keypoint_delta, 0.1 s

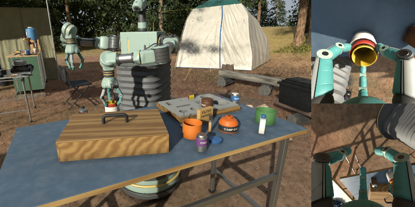R -547 223 1471, 0 100 0, 93 0 -37, 60, tips 0 -38 146, 33 19 147, -33 19 147. L -252 379 1163, 1 100 0, -61 0 -79, 61, tips 0 39 146, 32 -19 146, -34 -21 146. Base. Camera 462, -1 32 95, 100 2 0

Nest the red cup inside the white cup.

R500500500504500499496500502t500500500i500500499m500500499 L500503500508499511490500487t500484495i481511493m520513493 B500500500
